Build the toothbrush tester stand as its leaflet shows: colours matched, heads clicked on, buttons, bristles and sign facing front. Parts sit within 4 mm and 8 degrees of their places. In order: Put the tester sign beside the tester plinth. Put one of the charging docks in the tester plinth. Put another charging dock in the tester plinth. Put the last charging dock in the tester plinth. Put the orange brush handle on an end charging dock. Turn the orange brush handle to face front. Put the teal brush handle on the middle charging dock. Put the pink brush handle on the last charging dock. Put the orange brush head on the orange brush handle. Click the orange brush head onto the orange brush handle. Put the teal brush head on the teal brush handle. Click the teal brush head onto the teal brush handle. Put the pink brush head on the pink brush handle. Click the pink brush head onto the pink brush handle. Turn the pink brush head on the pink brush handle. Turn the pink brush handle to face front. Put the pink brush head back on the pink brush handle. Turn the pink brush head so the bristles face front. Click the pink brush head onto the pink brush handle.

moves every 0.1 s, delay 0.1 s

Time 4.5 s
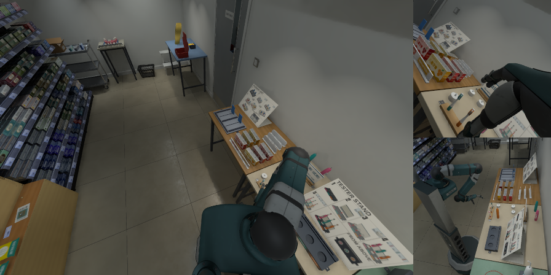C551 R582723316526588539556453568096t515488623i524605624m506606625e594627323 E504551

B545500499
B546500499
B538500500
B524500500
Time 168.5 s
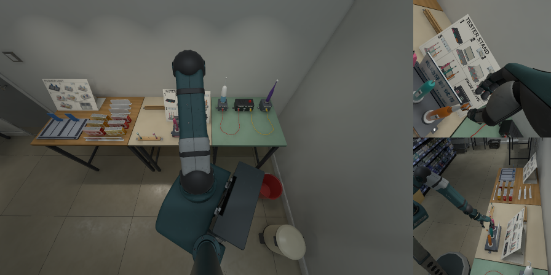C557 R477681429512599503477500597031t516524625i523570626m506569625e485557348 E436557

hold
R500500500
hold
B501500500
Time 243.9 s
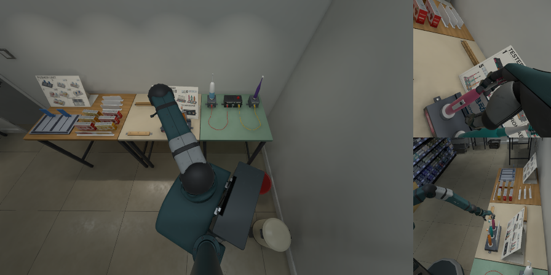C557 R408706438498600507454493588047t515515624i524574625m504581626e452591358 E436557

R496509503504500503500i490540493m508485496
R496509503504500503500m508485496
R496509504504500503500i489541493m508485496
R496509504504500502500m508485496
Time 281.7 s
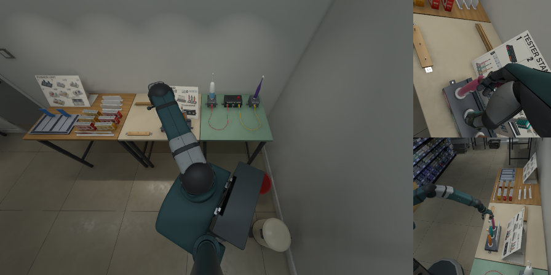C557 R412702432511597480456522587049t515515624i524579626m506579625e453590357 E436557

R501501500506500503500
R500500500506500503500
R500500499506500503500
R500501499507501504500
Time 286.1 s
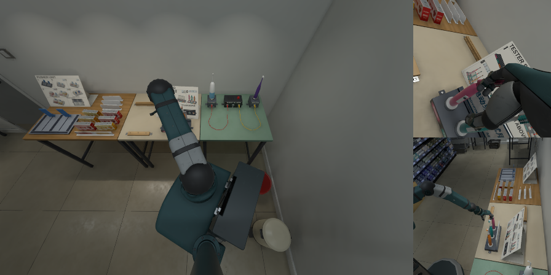C557 R412703433502600499455502589048t515515624i524578625m506579625e454585356 E436557

R499495501491500496500
R499494501490500495500m501499500
R499494501489500495500
R499495500489500495500
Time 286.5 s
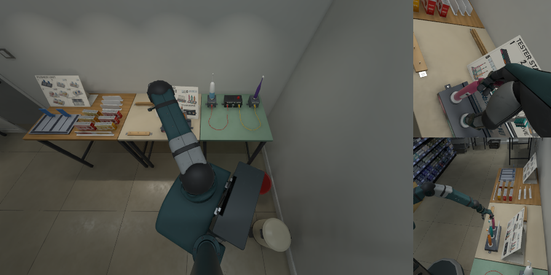C557 R412700433508598485456517588049t515515624i524579625m506579625e454587356 E436557

R499495500491500496500i500501501m501498500
R500496501494500497500
R500498500500500500500
R500501499506500503500m501498499
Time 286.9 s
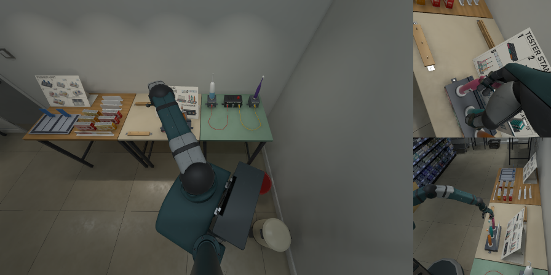C557 R412699433514595474457530585049t515515624i524579626m507579626e453592357 E436557

R500502499509500505500
R500503499511500505500i499500500
R500504500511500505500
R500504499511500505500i499500499
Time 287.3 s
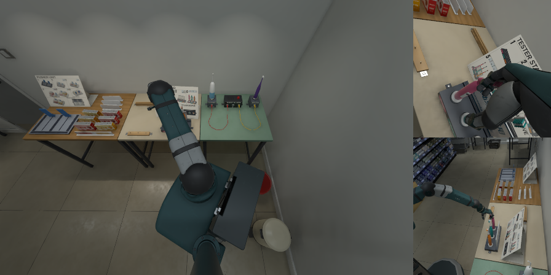C557 R412700433507599487455515588048t515515624i524579626m507578625e454587356 E436557

R500503499510500505500
R500501499507500503500
R500499500500500500500m500500501
R499497501495500497500
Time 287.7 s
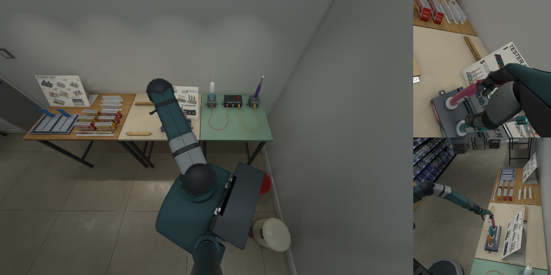C557 R412701433502600498455502589047t515515624i524577625m507577625e454584356 E436557

R499496501491500496500
R499495500490500495500i500502500m501500500
R499493500489500495500
R499493501489500495500i500502501
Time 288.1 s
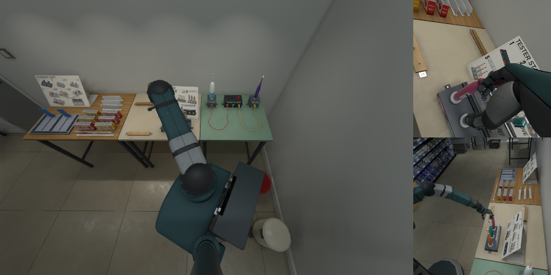C557 R412700433509598485455517588048t515515624i524578625m506578626e454586356 E436557

R499496501491500496500
R500497500494500497500
R500499499500500500500
R500500500506500503500
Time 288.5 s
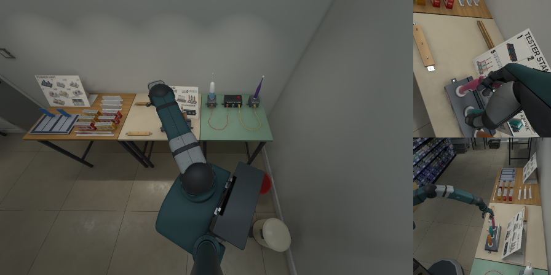C557 R412698433514595474457530585049t515515624i524580626m507579626e453591357 E436557

R500502499509500505500i499500499m500499499
R500503499511500505500
R500503499511500506500i499500499
R500504499511500505500
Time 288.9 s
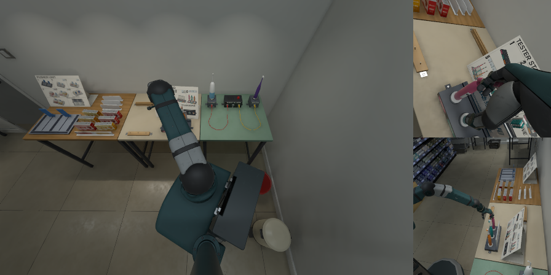C557 R412699433507599487455515588048t515515624i524578625m506578625e454586356 E436557

R500503500509500505500
R500502499507500504500
R500501499504500502500i500501501
hold
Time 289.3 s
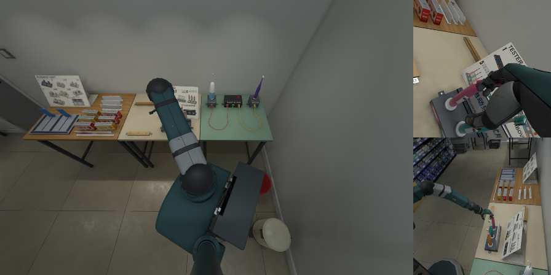C557 R412700434501600500455501589048t515515624i523578625m506578625e454584355 E436557

Rm501501501
hold
hold
hold
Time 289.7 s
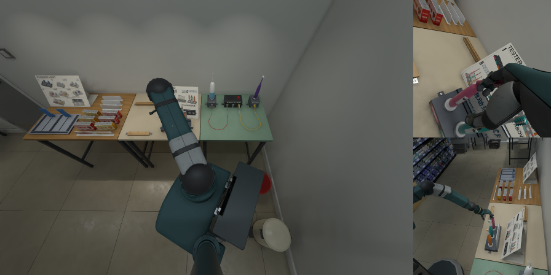C557 R412701434501600500455501589048t515515624i524578626m506578626e454584355 E436557

hold
hold
Ri500502500m501500500
hold
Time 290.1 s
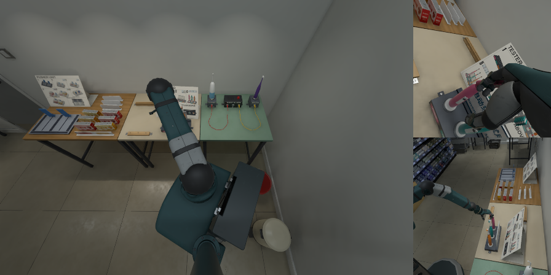C557 R412701434501600500455501589048t515515624i524578626m506578626e454584355 E436557

hold
hold
hold
hold
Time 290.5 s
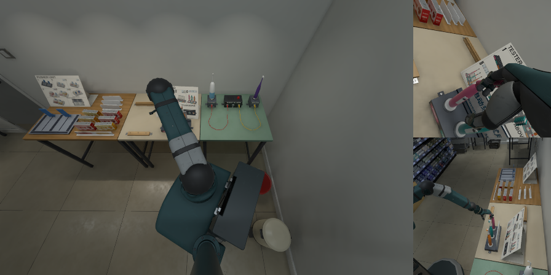C557 R412701434501600500455501589048t515515624i524578626m506578626e454584355 E436557

Ri499502499m501500499
hold
hold
hold
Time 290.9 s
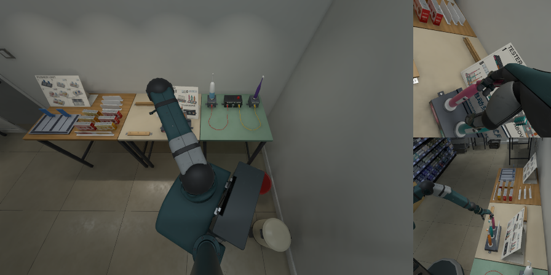C557 R412701434501600500455501589048t515515624i524578625m506578625e454584355 E436557

hold
hold
Ri499502501m501500501
hold
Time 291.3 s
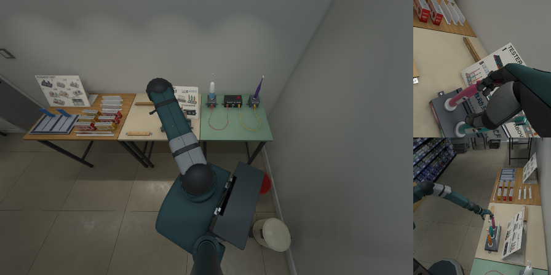C557 R412701434501600500455501589048t515515624i524578625m506579625e454584355 E436557

hold
Ri499501500
hold
hold
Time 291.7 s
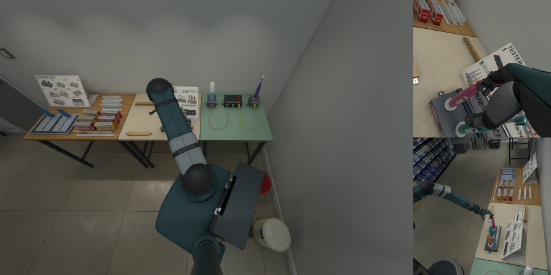C557 R412701434501600500455501589049t515515624i524579626m506579626e454584355 E436557

Ri499501500
hold
hold
Rm501500499
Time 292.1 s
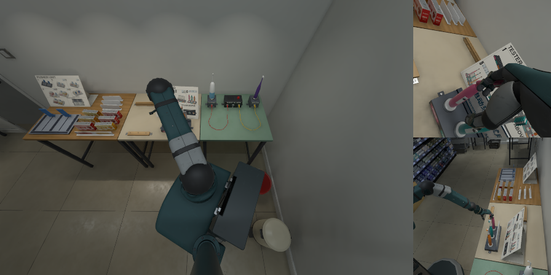C557 R412701434501600500455501589049t515515624i524578626m506579626e454584355 E436557

R500498501498500499500
R500497501494500497500
R499496500492500496500m501500500
R499496500492500496500m501499500
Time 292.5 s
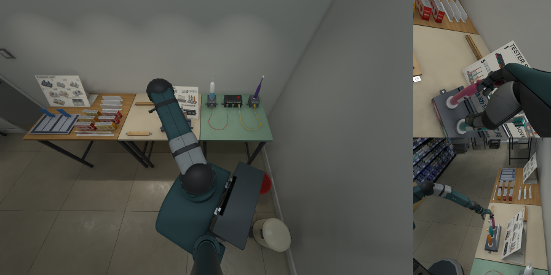C557 R412700434504600494455508589049t515515624i524579626m506579625e454584355 E436557

R500495501492500496500
R500495501491500495500
R499495501491500495500
R499496500491500496500i500500499m501498500
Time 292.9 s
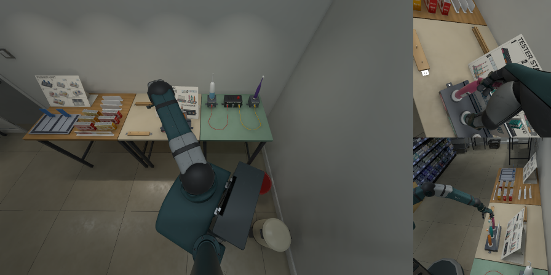C557 R412698433511597480456522587049t515515624i524579626m507579625e454587356 E436557

R499496501491500496500
R499497501491500496500
R499497501493500496500
R500497500495500497500
